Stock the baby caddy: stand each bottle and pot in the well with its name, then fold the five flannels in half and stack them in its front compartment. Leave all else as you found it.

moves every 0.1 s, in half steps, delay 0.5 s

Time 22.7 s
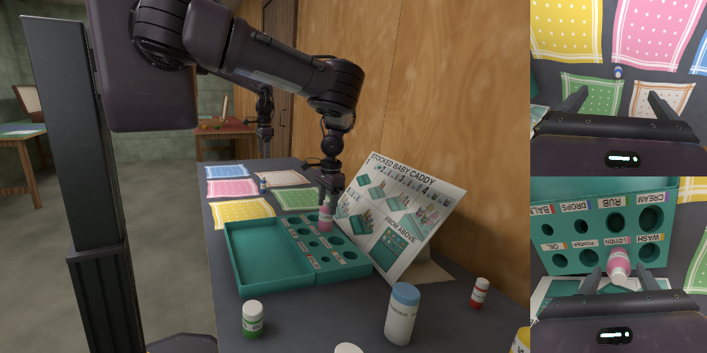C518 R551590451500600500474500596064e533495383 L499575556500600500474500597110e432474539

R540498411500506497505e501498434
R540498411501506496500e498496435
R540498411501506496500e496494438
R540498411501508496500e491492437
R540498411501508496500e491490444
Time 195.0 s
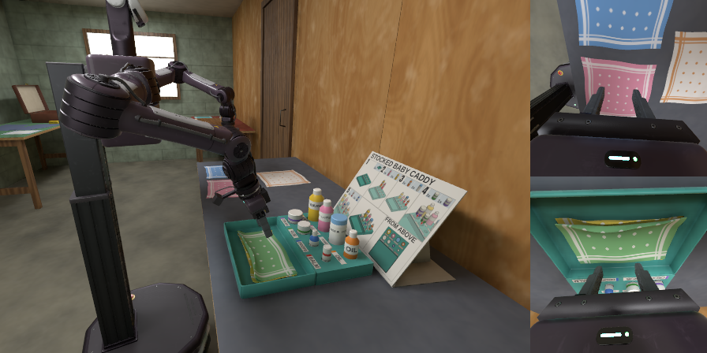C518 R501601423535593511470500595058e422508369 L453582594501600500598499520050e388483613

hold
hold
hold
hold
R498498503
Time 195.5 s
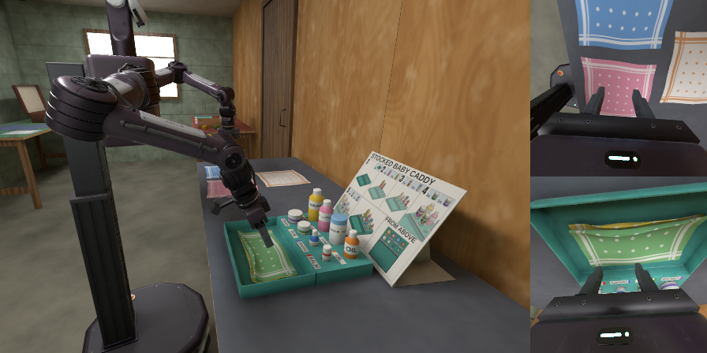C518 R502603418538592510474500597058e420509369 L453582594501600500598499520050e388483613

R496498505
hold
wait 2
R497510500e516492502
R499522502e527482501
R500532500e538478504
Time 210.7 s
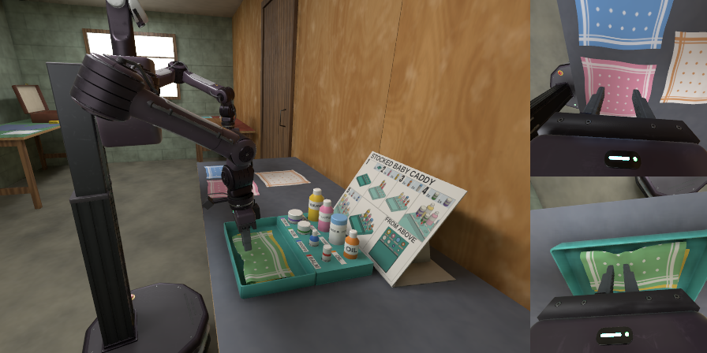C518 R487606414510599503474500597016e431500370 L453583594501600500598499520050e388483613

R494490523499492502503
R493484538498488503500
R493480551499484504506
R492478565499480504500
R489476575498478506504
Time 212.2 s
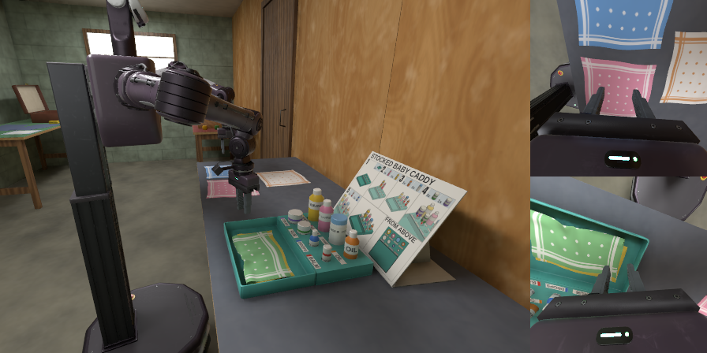C518 R482595456500600500434500575030e463505388 L454583594501600500598499520050e388483613

R479504591500470500500e545480604 Le507498498
R479506591500470500500e536488603
R479506591501470498500e526494602
R478504592503470500505 L498500499
R479506591502470501500 L498510499
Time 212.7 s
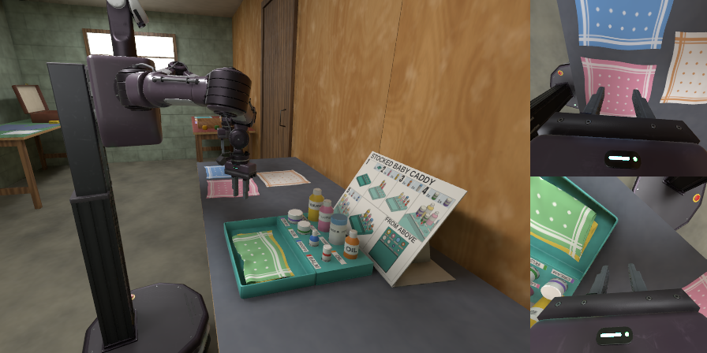C518 R477595481500600500415500552038e480501413 L453582594501600500598499520050e388483613

R479506591500470500500 L498524499
R479506591500470500500 L498538499
R479506591501468498504 L498548499e514534501
R480504589501468498500e482502593 L500550497
R480506589500470500500e476500591 L498550499e514516498
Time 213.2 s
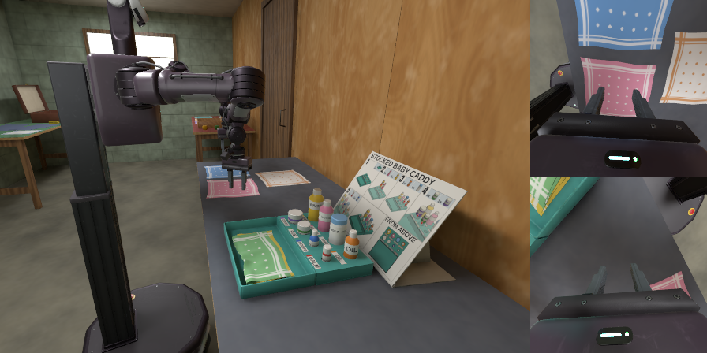C518 R472597507500600500403500526043e486500441 L453584594501600500598499520050e388483613

R481514585502470501500e470506586 L498552499e518528496
R482526575503470500500e469514578 L500552497
R488544554501478498500 L500552497
R491556534501490498503 L501550498e511546499
R496556515 L500548497e511542499
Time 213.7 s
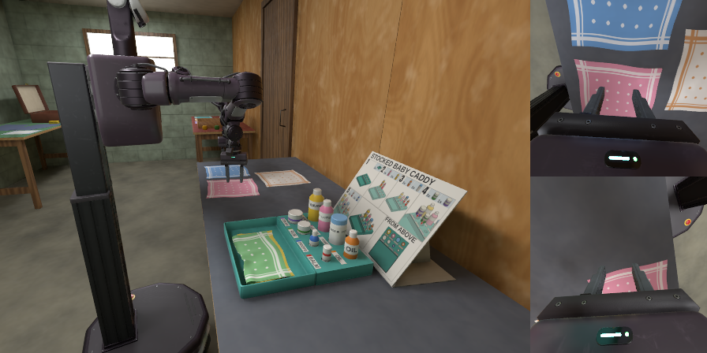C518 R466599533500600499400500496047e482501467 L453597594501600500598499520050e391489613

R498550503 L497546498
R500536497 L500534497
R500524497 L500524497
R500510497 L500510497
hold
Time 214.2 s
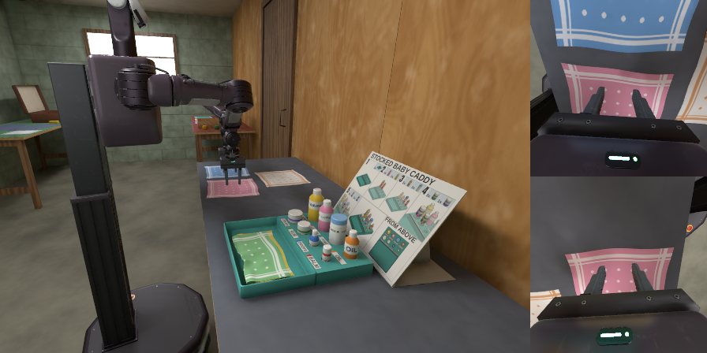C518 R463611547500600500402500480047e475508482 L454612595500600500598500520050e395500612

hold
hold
hold
hold
hold
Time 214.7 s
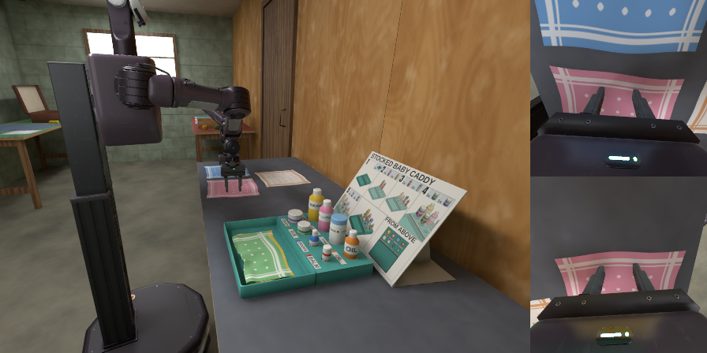C518 R463618547501600500402501480050e474512483 L454618594501600500598499520050e396503611

hold
R501498496
hold
R499500494
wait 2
R498502499 L498504499
R498508499 L498508499
R500510497 L500510497
R500510497 L500508497
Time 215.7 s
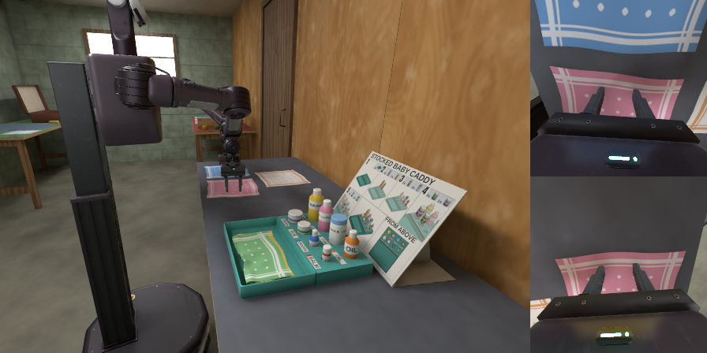C518 R464618546501600500402501480050e474512482 L454618594501600500598499520050e396503611

R500508497 L500508497
R498508499 L500508497
R498508499 L498508496
R500508497 L497508498
R498504496 L498504499
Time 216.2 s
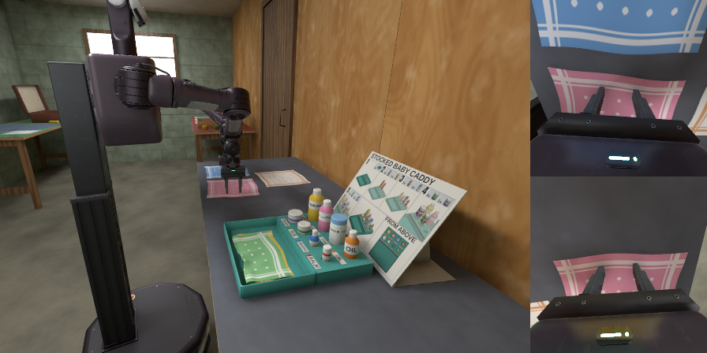C518 R464620546501600500402501480050e474513483 L454620595501600500598499520050e397504611

R498504496500500500497
R500504497500500500496
R498504496500500500509
hold
hold
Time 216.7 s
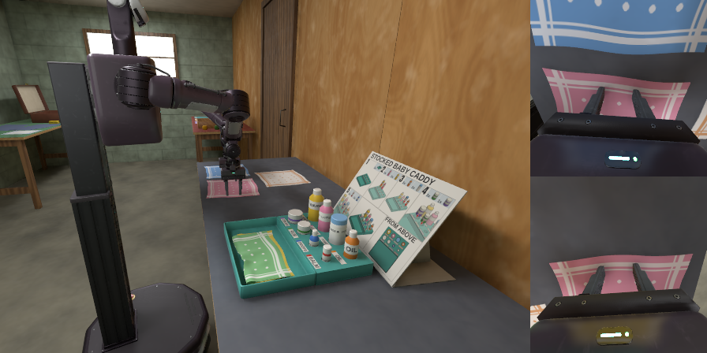C518 R464622547500600500402501480050e473514483 L454622594501600500598499520050e397505611

hold
hold
hold
hold
R498502496500500500497 L498502499500500500495
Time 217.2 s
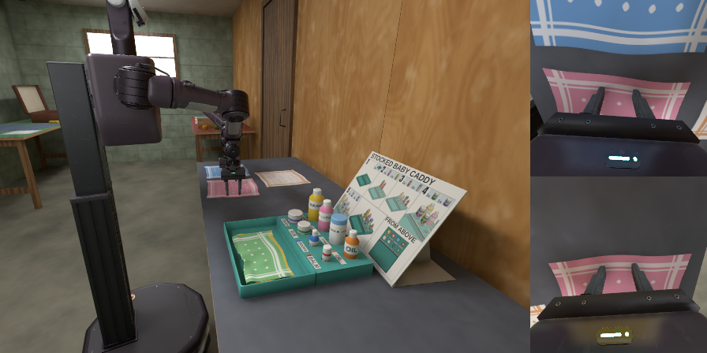C518 R463622547500600500402500480047e473514483 L454622594501600500598499520050e398505611

hold
hold
hold
hold
hold
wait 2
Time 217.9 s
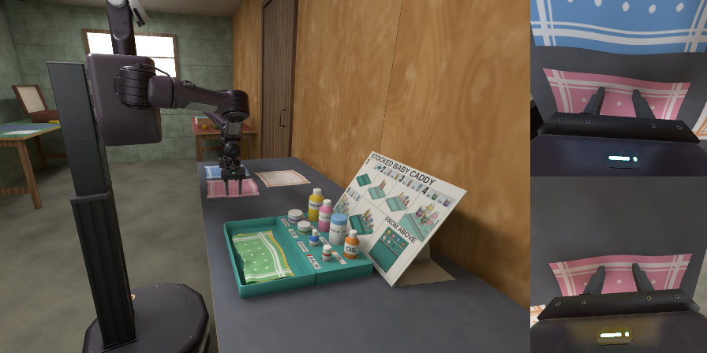C518 R463622547500600500402500480046e473514483 L454622594500600500598500520050e398505611

R500504497500500500495 L498502499501500498496
hold
hold
hold
R501502496500500500496 L500504497500500500496
hold
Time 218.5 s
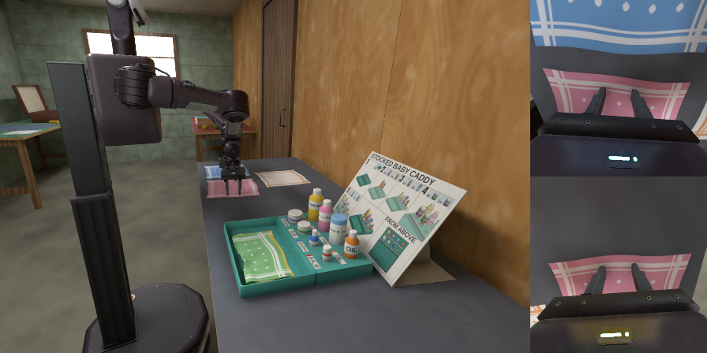C518 R463622547500600500402500480046e473515483 L454622594500600500598500520042e398505611

hold
hold
R500504497500500500496 L501502498498500499495
hold
L500504497501500498500
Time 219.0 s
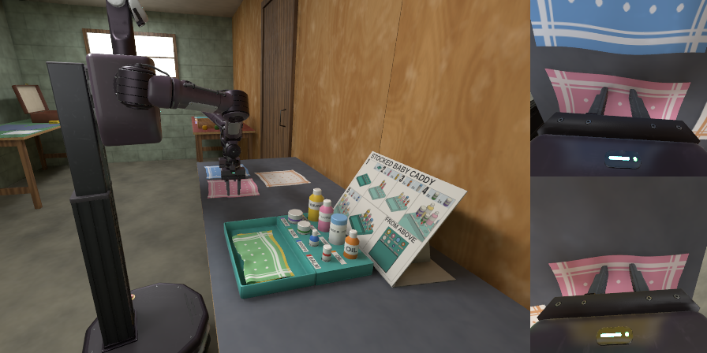C518 R463622547500600500402500480038e473515483 L454622594500600500598500520038e398505610

hold
R500502497500500500495 L500502497500500500496
hold
hold
hold
R500502497501500498496 L501502498500500497495
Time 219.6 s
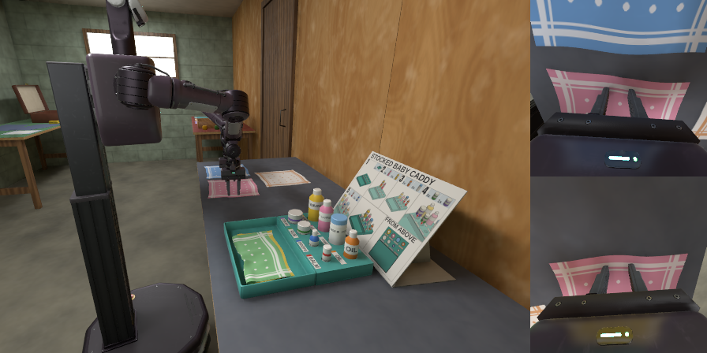C518 R463622547500600500402500480034e473515483 L454622594501600500598499520034e398505611

hold
L498502499500500500500
hold
R501504496500500500496 L500504497500500500496
hold
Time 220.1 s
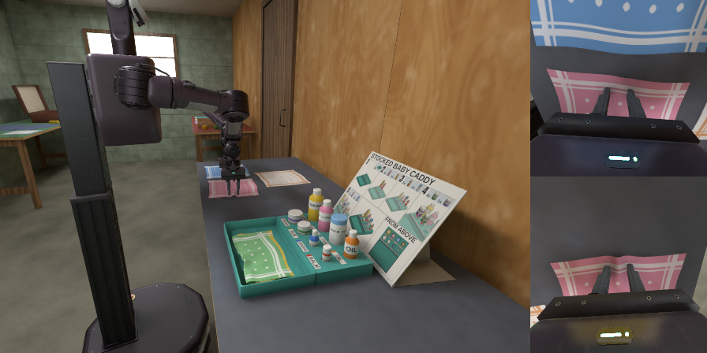C518 R463622547500600500402500480026e473515483 L454622594501600500598499520026e397505611

hold
hold
R501502496500500500495 L498502499500500500496
hold
hold
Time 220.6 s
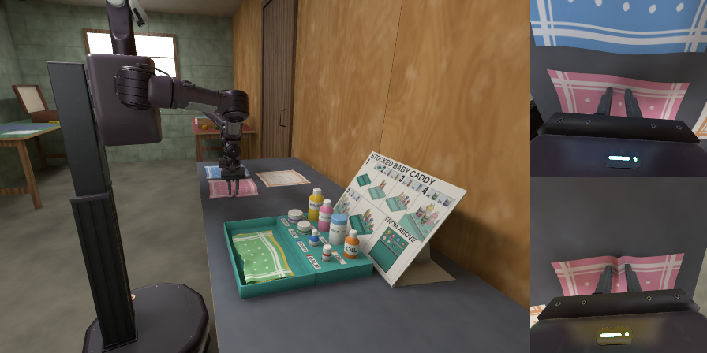C518 R463622547500600500402500480022e473515483 L454622594500600500598500520022e398506611

hold
R500504497500500500496 L500502497501500498495
hold
hold
hold
R500502497500500500496 L500502497500500500496
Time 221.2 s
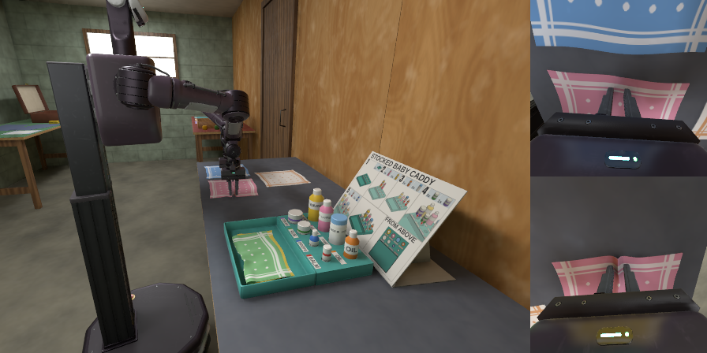C518 R463622547500600500402500480018e473515483 L454622594500600500598500520018e398506611

hold
R501504496501500498497
hold
L501502498498500499497
L501502498498500499506
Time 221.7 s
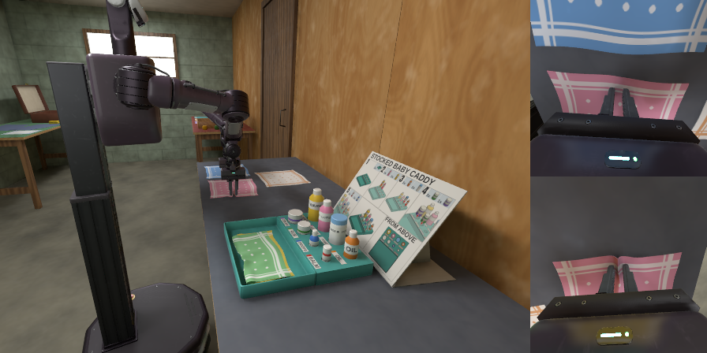C518 R463622547500600500402500480011e473515483 L454622594500600501598499520010e398505611

hold
hold
R501502496498500499495 L498504499500500500495
hold
hold
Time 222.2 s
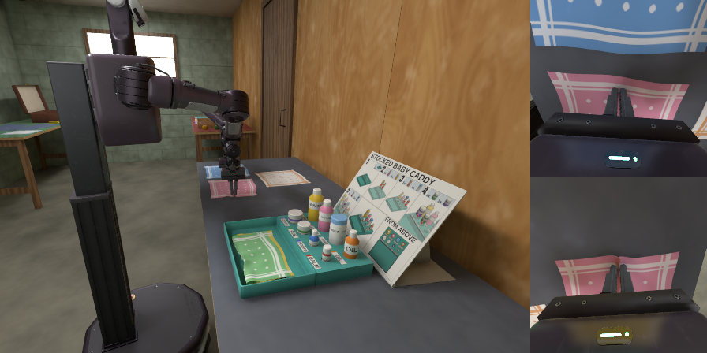C518 R463622547500600501402500480006e473515483 L454622594501600500598499520004e397506611

hold
hold
hold
hold
hold
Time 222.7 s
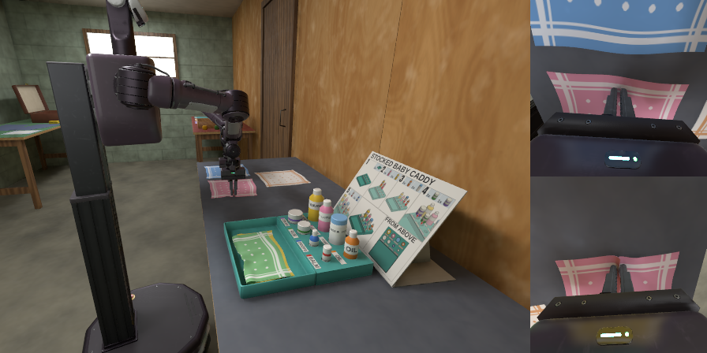C518 R463622547500600500402500480004e473515483 L454622594501600500598499520000e397506611

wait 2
L498496499
L498490499500500500520
L498484499
L497484498500500500540
L498488496500500500540
L500492497502500501534
hold
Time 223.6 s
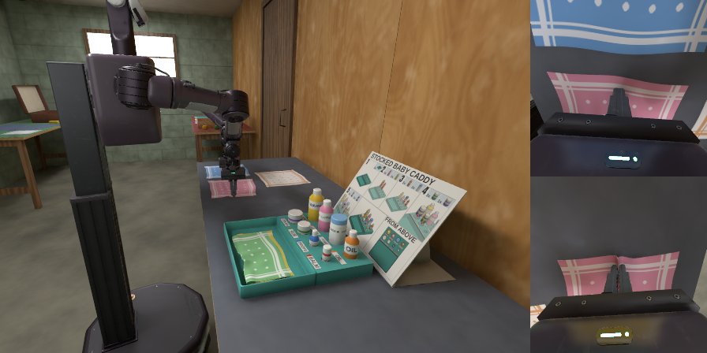C518 R463622547500600500402500480002e473515483 L454621595501600500598499520000e397505611

hold
hold
R501504496500500500500 L498500499
L498502499
L500506497
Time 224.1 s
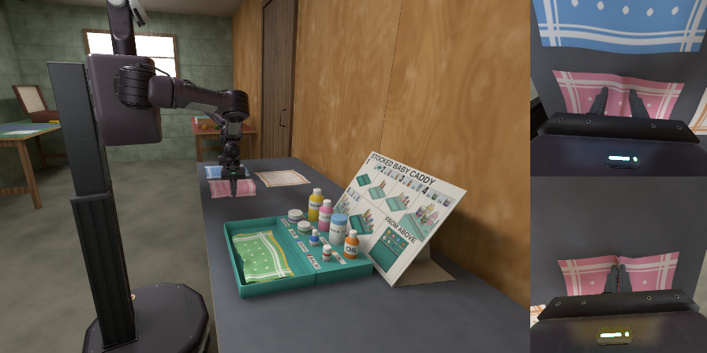C518 R463622547500600500402500480002e473515483 L454619594500600500598500520050e397504611

L500508497
L500508497
L498506499
L498506499
L500506497
L500506497
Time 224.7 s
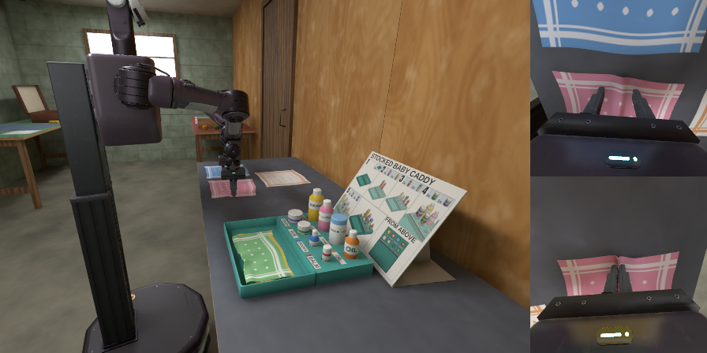C518 R463622547500600500402500480002e473515483 L454620594500600500598500520050e397505611

hold
hold
L500502497498500499495
hold
L500502497500500500500
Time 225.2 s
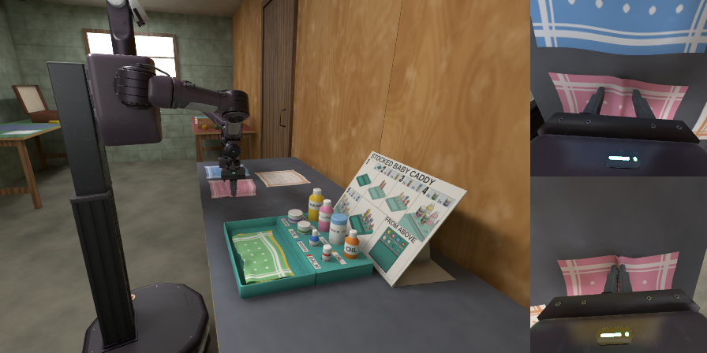C518 R463622547500600500402500480002e473515483 L454622595500600500598500520050e398506611

hold
hold
hold
L500502497500500500496
hold
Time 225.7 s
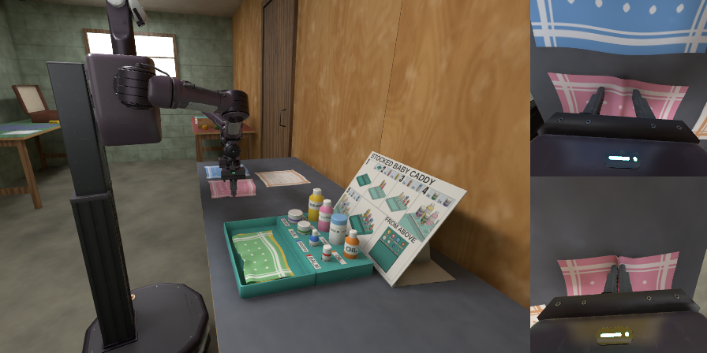C518 R463622547500600500402500480002e473515483 L453622595500600500598500520046e397506611

hold
hold
L500502497500500500496
hold
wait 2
L498502499498500499495
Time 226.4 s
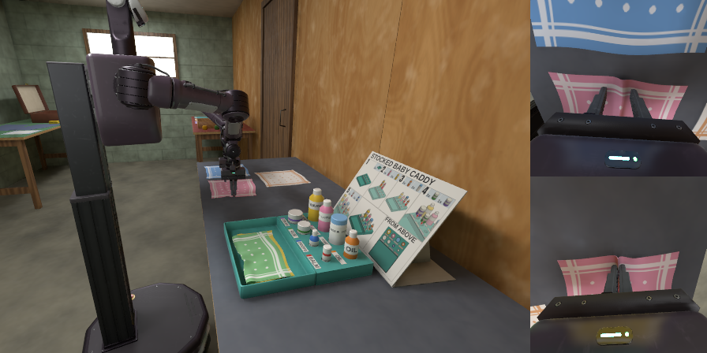C518 R463622547500600500402500480002e473515483 L454622595500600500598500520042e398506611

hold
hold
hold
L498502499500500500496
hold
hold
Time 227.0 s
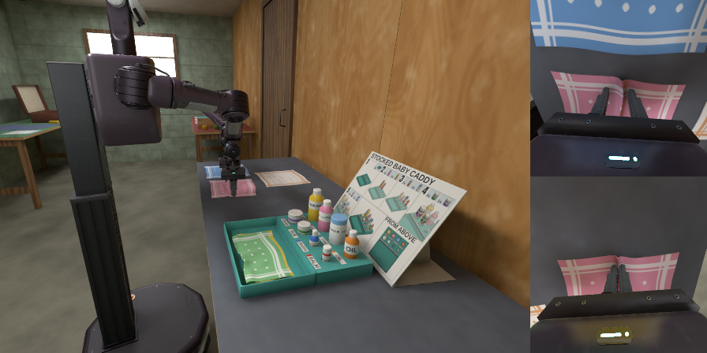C518 R463622547500600500402500480002e473515483 L454622595500600500598500520034e397506611

hold
L500502497500500500495
hold
hold
hold
L498502499500500500496
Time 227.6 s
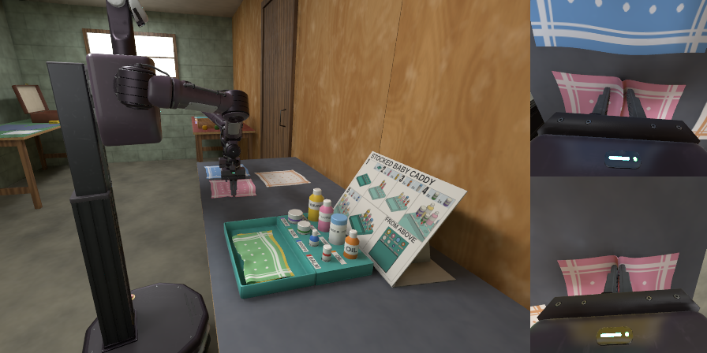C518 R463622547500600500402500480002e473515483 L454622594500600500598500520030e397506611

hold
hold
hold
L498502499500500500496
hold
hold
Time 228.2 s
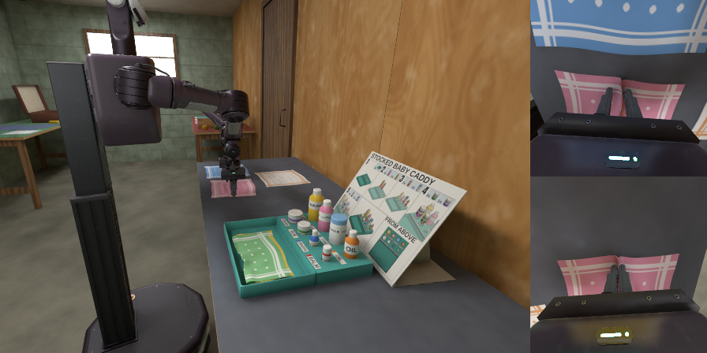C518 R463622547500600500402500480002e473515483 L454622595500600500598500520022e397506611

hold
L498502499500500500495
hold
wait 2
L498502499500500500496
hold
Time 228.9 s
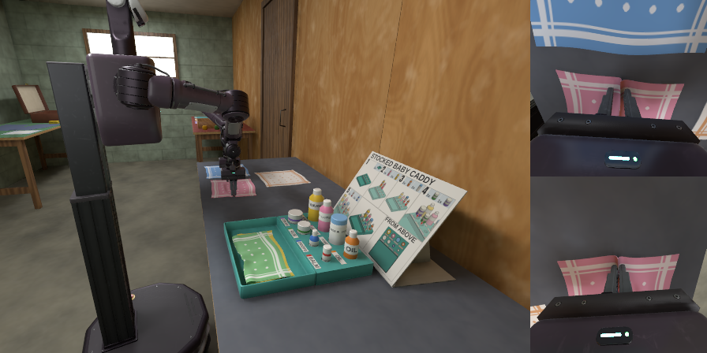C518 R463622547500600500402500480002e473515483 L454622595500600500598500520014e397506611

L497502498
hold
L497502498502500501497
hold
L497502498500500500500
hold
L497502498500500500495
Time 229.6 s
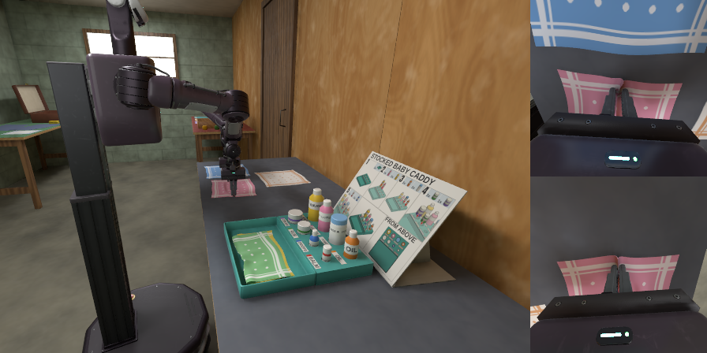C518 R463622547500600500402500480002e473515483 L454622595500600500598500520010e397506611

hold
hold
hold
hold
hold
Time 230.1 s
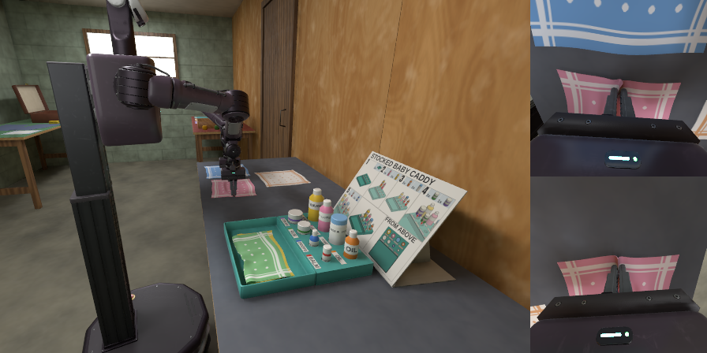C518 R463622547500600500402500480002e473515483 L454622595501600500598499520002e397506611

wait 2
R501494496 L495494496
R501482496500498500500 L495482496
R497470498 L498468499500498500500e499478502
R497462498 L497460498e498476503
R498456496500498500500 L497458498500498500500
R498454496e505468497 L498456499
R500454497500498500500e504468498 L501454498500498500500
R500456497 L500456497
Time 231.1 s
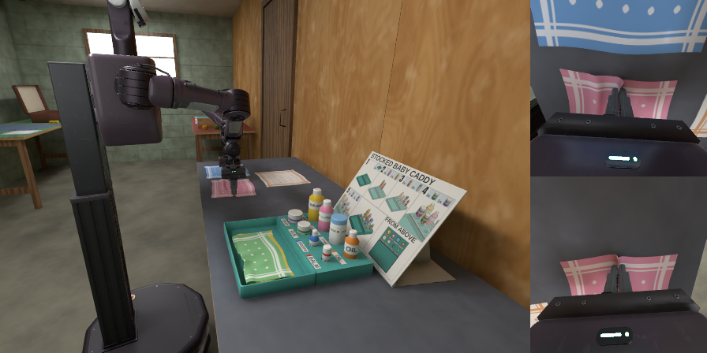C518 R464619547500600500402500479002e474513482 L454618595500600500598500521002e396503611

R500456497500498500500 L498454496500498500500
R500456497 L497454498
R498456496 L498454499500498500500
R497456498500498500500 L500454497
R500456497e499460502 L498456496502498501500
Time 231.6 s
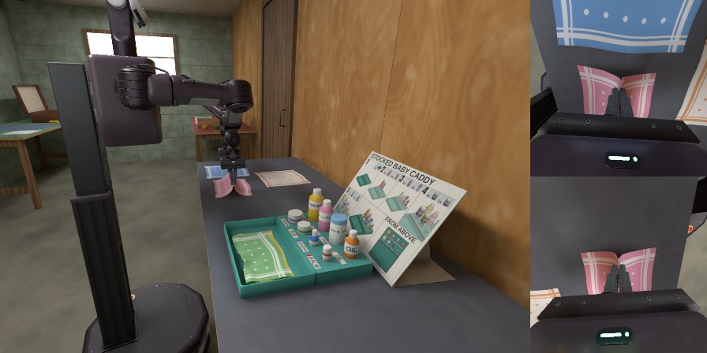C518 R463606546500600500403500478002e476505480 L454607595501600500598499522002e393497613

R500454497500498500500e495450503 L500456497
R500454497e496458499 L498456499500498500500
R500456497500498500500e493466502 L494456498500498500500
R504454498500498500500e493458499 L495452496
R505458497500498500500e493464499 L493456492500498500500
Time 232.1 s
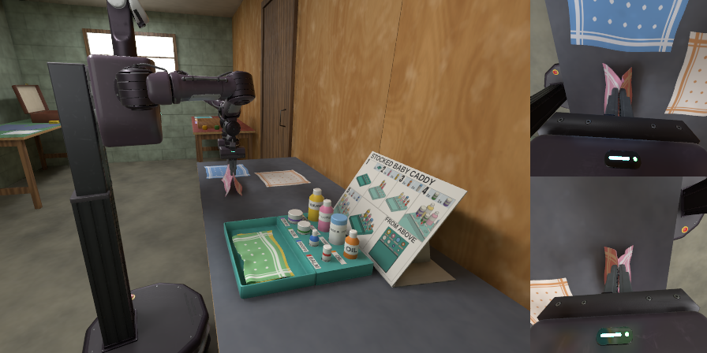C518 R464594546500600500403500476002e477497479 L453594594500600500597500524002e389492614

R506462492500498500500 L493462489
R506468489 L497468488500498500500
R504480485 L500480484
R504490485 L502488484
R503496490
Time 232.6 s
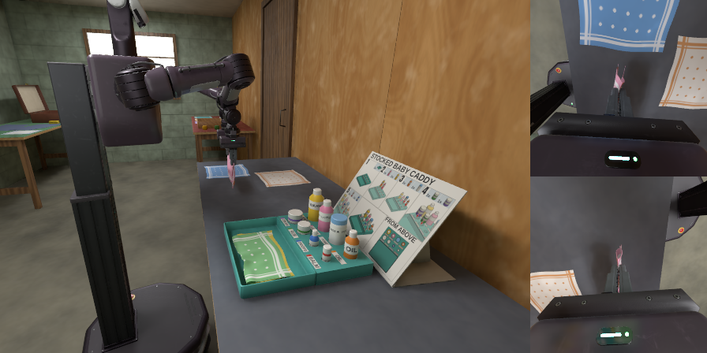C518 R464582546500600500403500474002e476485478 L452582594501600500597499525002e386487614

hold
hold
hold
hold
hold
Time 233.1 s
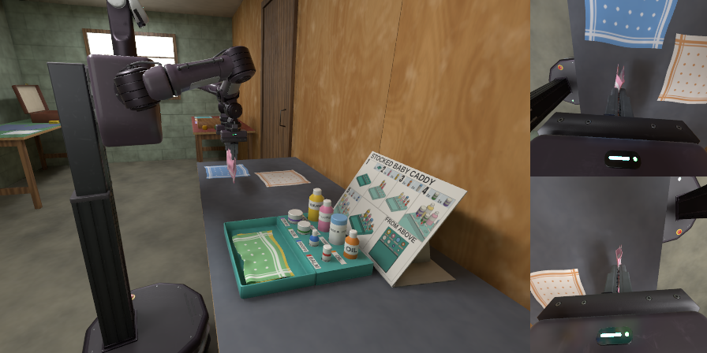C518 R466577544500600500403500474002e477483475 L453577591501600500596499526002e386486614

hold
hold
hold
hold
hold
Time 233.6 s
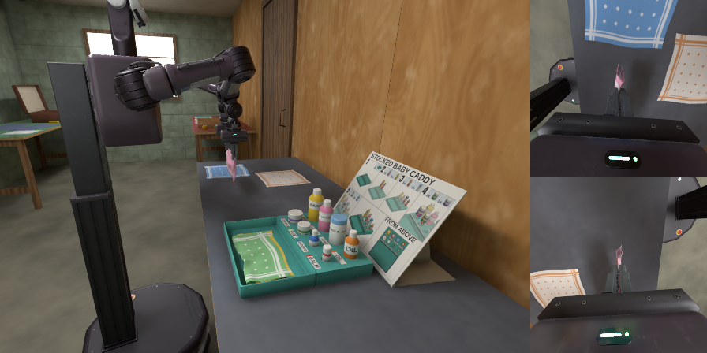C518 R466578544500600500403500474002e477483475 L452578591501600500596500526002e386486614

hold
hold
B499494500
B497483500
B495472500
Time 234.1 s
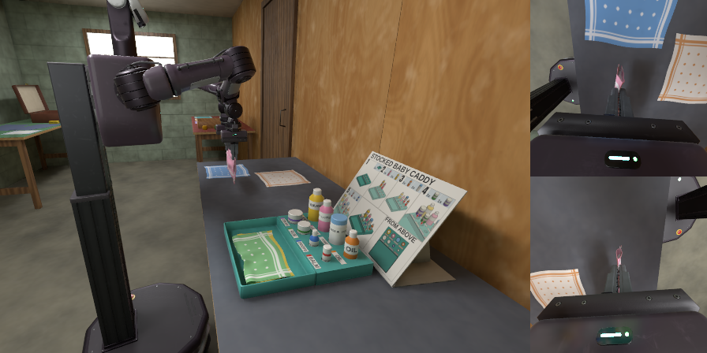C518 R466578544500600500403500474002e477483475 L452578591501600500596500526002e386486614

L503494487503500500500 B493461500
B491452499
B490445499
B490440500
B489438500
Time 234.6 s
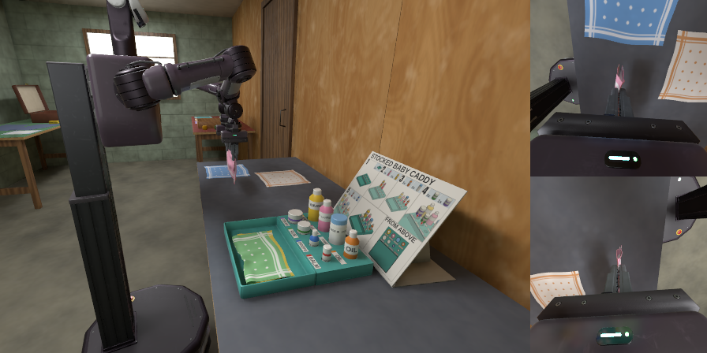C518 R467578539500600500403500474002e479483468 L454578586501600499596500526002e388486608

B489438500
B489439500
B490443500
B490449499
L497500500 B492457499
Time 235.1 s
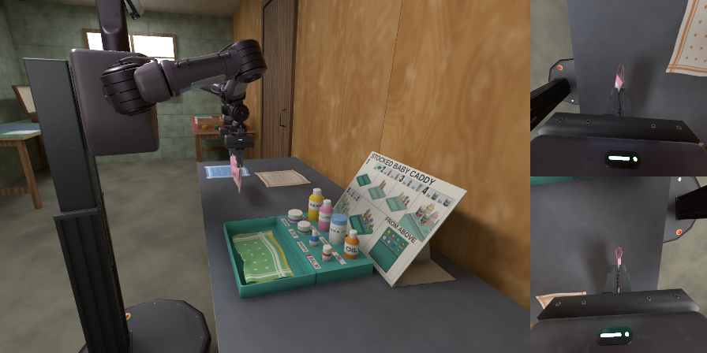C518 R476578507500600500403500474002e487483438 L463577555501600500597499526002e396486577

B494466500
B496477500
B498488500
hold
hold
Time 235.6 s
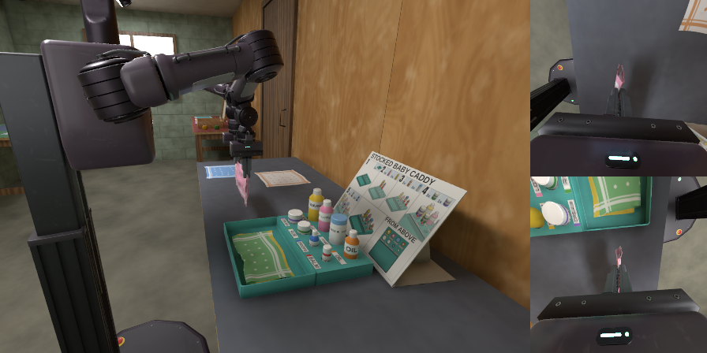C518 R484577477500600501403500474002e495483409 L471577525501600501597499526002e404486548

hold
hold
hold
hold
hold
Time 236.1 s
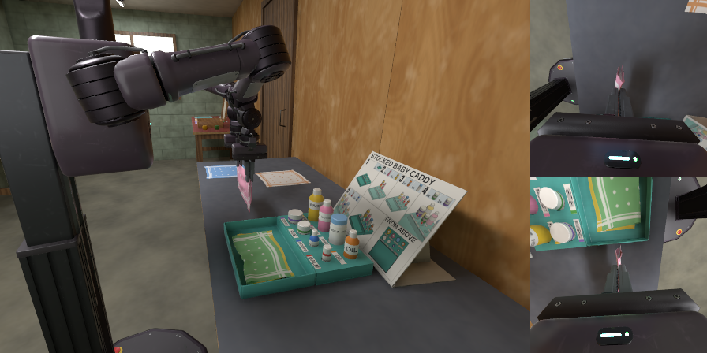C518 R486578472500600500403500474002e497483402 L473578519501600500597499526002e406486542

hold
hold
hold
hold
hold
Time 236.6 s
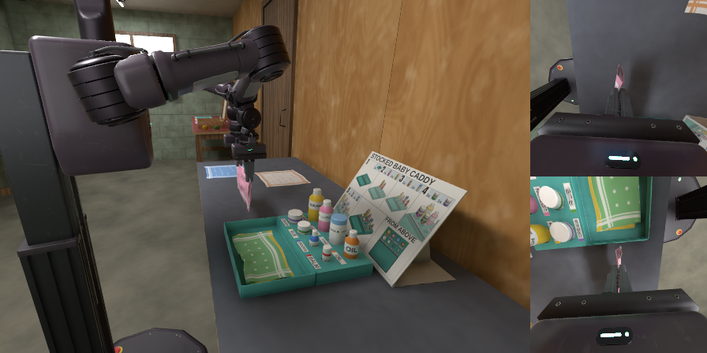C518 R486578471500600500403500474002e497483402 L473578519501600500597499526002e406486542

hold
R503498490 L503498490
R508498481 L508498481
R514498470 L514498470
R517500462 L517498462e532490485
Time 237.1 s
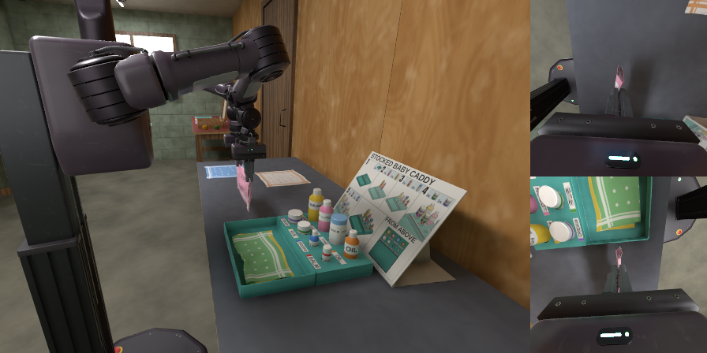C518 R486578472500600500403500474002e497483402 L473578519501600500597499526002e406486542

R520500455 L519498456e537480479
R523498452 L523496452e543484475
R525498446 L526498444
R529500441 L529498441
R530500440 L529498441
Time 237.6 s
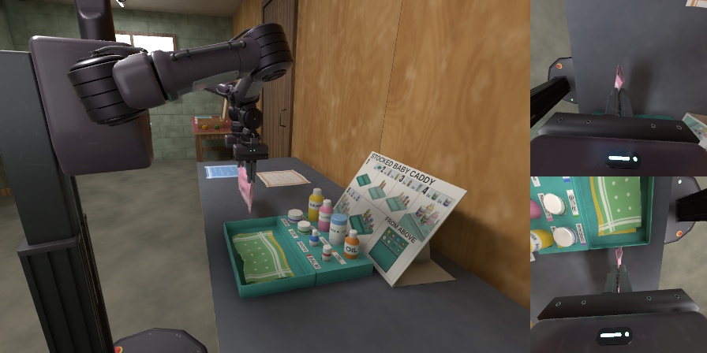C518 R489578466500600500403500474002e499482397 L476578514501600500597499526002e411485540

R527498440 L529498441
R527498440e504492447 L529498441
R529498441 L527498440
R529498441500498500500 L529498441
R529500441 L529500441e545498456
